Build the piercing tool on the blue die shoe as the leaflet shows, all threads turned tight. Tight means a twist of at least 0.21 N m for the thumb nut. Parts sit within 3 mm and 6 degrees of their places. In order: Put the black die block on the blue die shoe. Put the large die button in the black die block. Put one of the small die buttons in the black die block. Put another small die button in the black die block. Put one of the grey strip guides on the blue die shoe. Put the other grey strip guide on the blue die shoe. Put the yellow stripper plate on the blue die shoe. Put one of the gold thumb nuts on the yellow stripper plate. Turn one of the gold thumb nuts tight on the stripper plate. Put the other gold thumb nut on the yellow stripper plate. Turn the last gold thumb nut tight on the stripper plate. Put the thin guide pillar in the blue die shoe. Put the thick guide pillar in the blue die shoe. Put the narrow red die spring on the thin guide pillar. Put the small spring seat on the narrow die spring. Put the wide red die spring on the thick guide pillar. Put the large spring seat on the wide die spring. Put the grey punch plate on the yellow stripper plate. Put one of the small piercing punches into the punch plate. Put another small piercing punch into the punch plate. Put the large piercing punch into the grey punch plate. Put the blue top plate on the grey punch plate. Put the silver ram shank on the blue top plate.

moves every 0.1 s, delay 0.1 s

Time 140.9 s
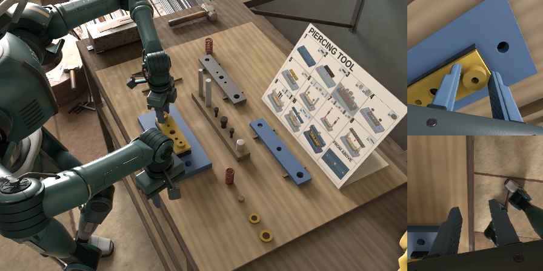C549 R472731400500600500424500435035e422654349 L465746485500600500510500599035e440679554

L500500500500449500500
L500500500500448500500
L500500500500448500500e500498499
L500500500500449500500
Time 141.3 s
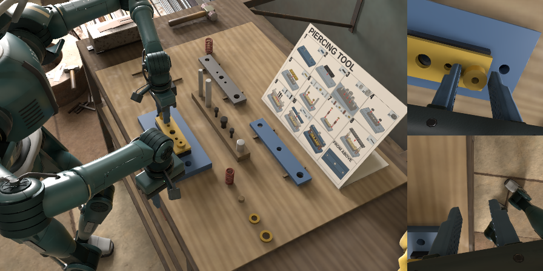C549 R472731400500600500424500435035e421655349 L465746485499600500437500577035e440678554

L500499500500449499500
L500500500500449499500
L500501500499449500500
L500500500499449500500e500499500
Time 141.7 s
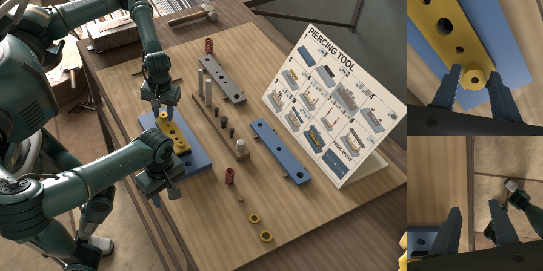C549 R472731400500600500424500435035e421655349 L465746485500600500401500510035e440679554

L500500500500449500500
L500500500500449500500
L500500500500448500500e500497499
L500500500500448500500
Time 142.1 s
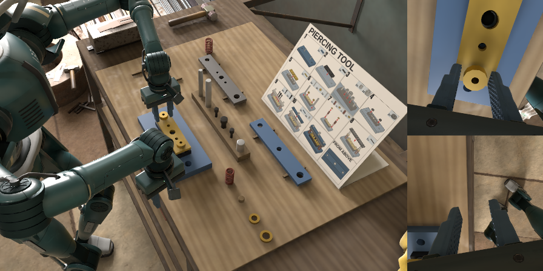C549 R472731400500600500424500435035e421655349 L465746485500600500429500429035e440678554

L500500500500449500500
L500500500500449500500
L500500500500449500500
L500500500500451500500
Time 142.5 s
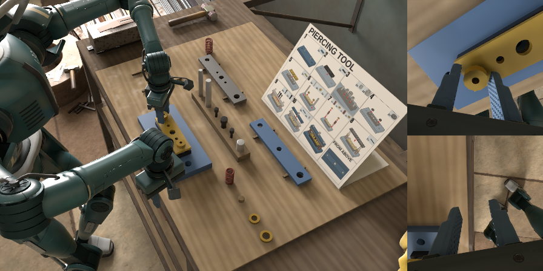C549 R472731400500600500424500435035e421655349 L465746485500600500490500401035e440678554

L500500500500455500500
L500500500500462500500e500497500
L500500500500471500500
L500500500500484500500
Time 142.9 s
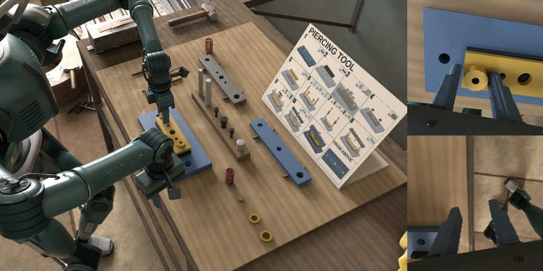C549 R472731400500600500424500435035e421654349 L465746485500600500546500411035e440677554

hold
L500500500
L500500500500500500465
hold
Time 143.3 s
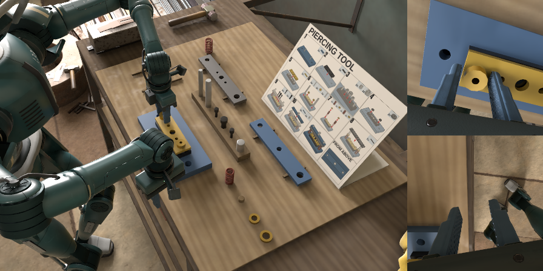C549 R472731400500600500424500435035e421655349 L465746485500600500550500414029e440678554

hold
hold
L500500500500502500500
L500500500500513500500
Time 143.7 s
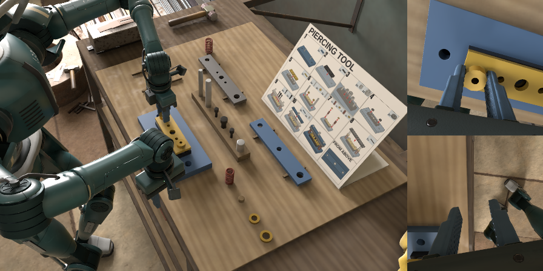C549 R472731400500600500424500435035e421655349 L465746485500600500549500413025e440678554

L500500500500527500500
L499500500500540500500
L499500500500549500500
L499500500500553500500e500499500
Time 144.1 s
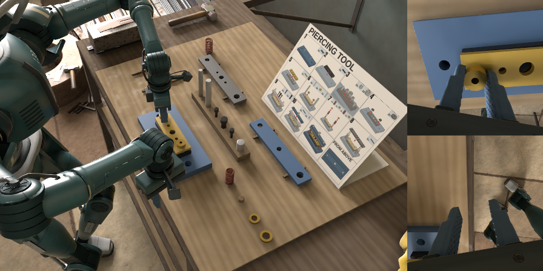C549 R472731400500600500424500435035e421655349 L465746485500600500495500400025e440678554

L500500500500553500500
L500500500500553500500
L500500500500554500500
L500500500500554500500e500499500
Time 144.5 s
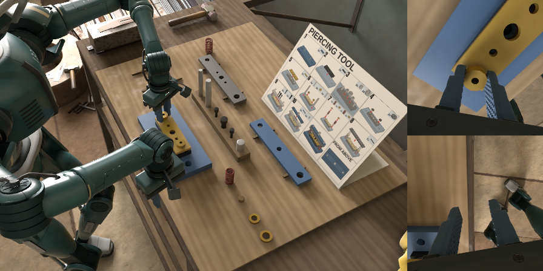C549 R472731400500600500424500435035e422654349 L465746485500600500424499435025e440679554

L500500500500554500500
L500500500500554500500
L500500500500553500500
L500500500500550499500e500497499
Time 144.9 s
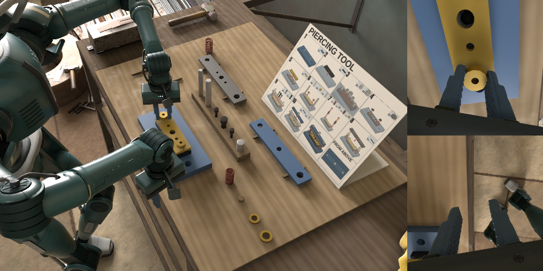C549 R472731400500600500424500435035e422654349 L465746485499600500402500521025e440679554

L500500500500546499500
L500500500500538500500
L500500500500528500500
L500500500500515499500
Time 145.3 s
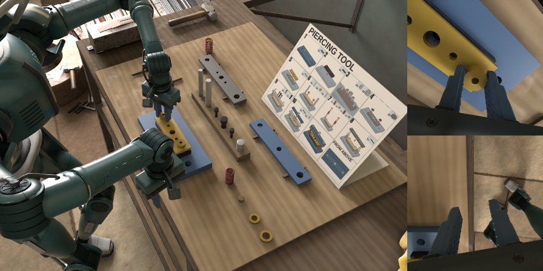C549 R472731400500600500424500435035e421655349 L465746485499600500423500564025e440678554

hold
hold
L500500500500511500500
L500500500500520500500
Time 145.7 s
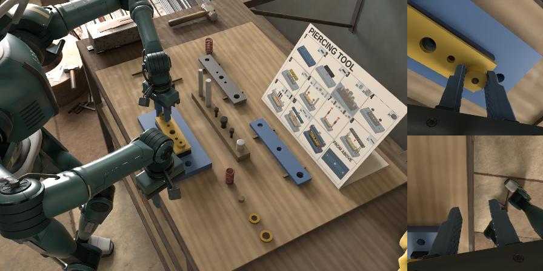C549 R472731400500600500424500435035e421655349 L465746485499600500431500572025e440679554

L500500500500514500500
L500500500500505500500
hold
hold
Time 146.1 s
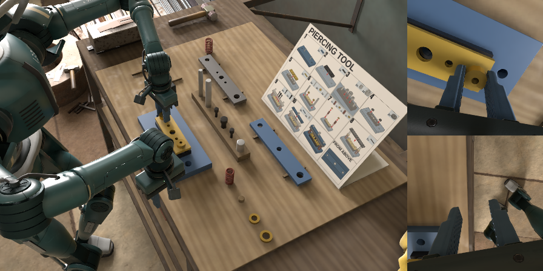C549 R472731400500600500424500435035e421655349 L465746485499600500440500580025e440679554

L500501500500508500500
L500501500500514500500
L500501500500510500500
hold
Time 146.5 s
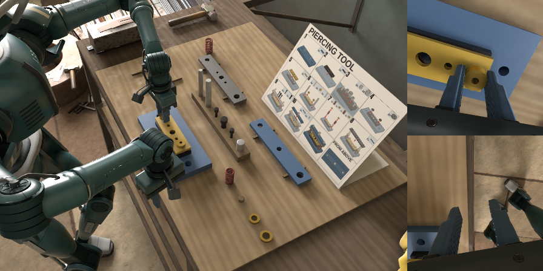C549 R472731400500600500424500435035e421655349 L465746485500600500451500587025e440679554

hold
L500501500500505500500
L500501500500508500500
L500501500500506500500
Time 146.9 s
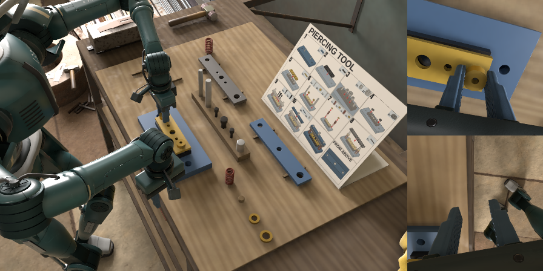C549 R472731400500600500424500435035e421655349 L465746485500600500457500590025e440679554

hold
hold
L500501500500501500510
hold
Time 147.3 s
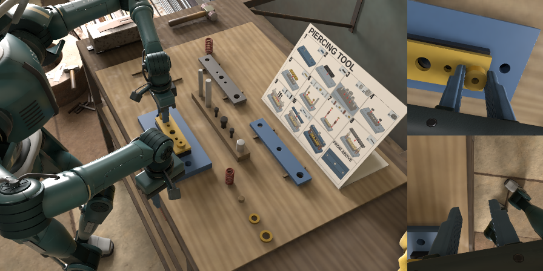C549 R472731400500600500424500435035e421655349 L465746485500600500458500591032e440679554

hold
hold
L500499500
L500494500
L500488501
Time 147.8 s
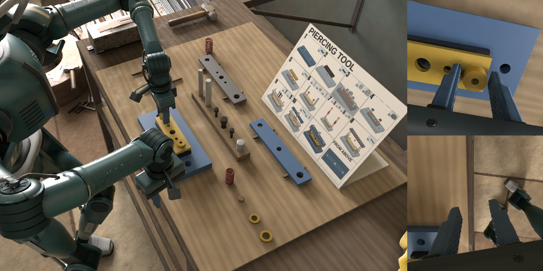C549 R472731400500600500424500435035e421655349 L465746485499600500459500591035e440679554

L502481503500495500500e497488503
L505476506500489500495
L511475512500482500500
L516476518500474500500
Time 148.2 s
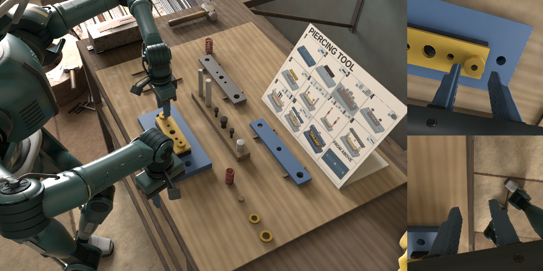C549 R472731400500600500424500435035e421655349 L467737487500600500448500586030e439674556

R500500500 L519478522500469500500
L519481523500467500500
L519483522500466500500
L519485522500466500500e494491505
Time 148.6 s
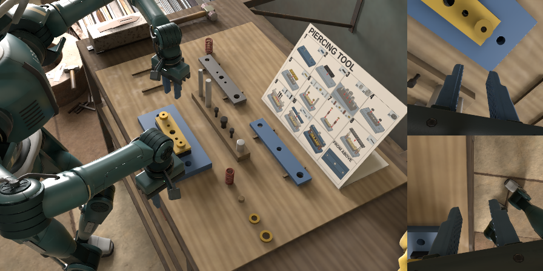C549 R472731400500600500424500435035e421655349 L475728496500600500415500552030e435671560

L519486522500466500500
L519486523500466500500
L519486523500467500500
L520486523500469500500
